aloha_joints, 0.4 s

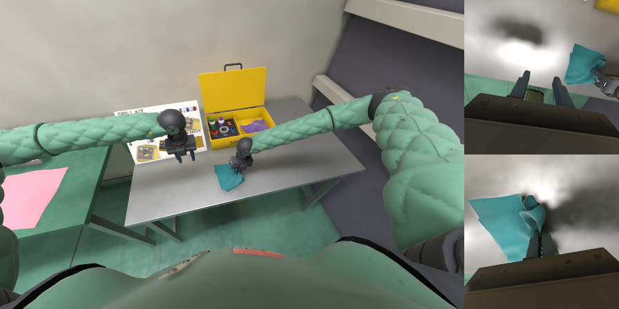R joints 81 38 -118 116 -112 56 -105, 583 -80 16, -2 14 -99, 16 -98 -14, 4. L joints 73 51 -89 131 -107 88 88, 558 157 201, 0 0 -100, 14 -99 0, 46. Torso joints 803. Base. Head -5 52. Camera 139 -5 754, 61 -6 -79, -9 -100 0
[1.271, 0.892, -1.550, 2.278, -1.862, 1.531, 1.534, 0.42, 1.409, 0.655, -2.066, 2.016, -1.946, 0.969, -1.833, 0.04, 0.803, 0.000, 0.000, 0.000, -0.090, 0.905]

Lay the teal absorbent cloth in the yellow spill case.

[1.271, 0.892, -1.550, 2.279, -1.862, 1.531, 1.535, 0.42, 1.432, 0.654, -2.050, 2.044, -1.927, 0.995, -1.818, 0.05, 0.803, 0.000, 0.000, 0.000, -0.090, 0.904]
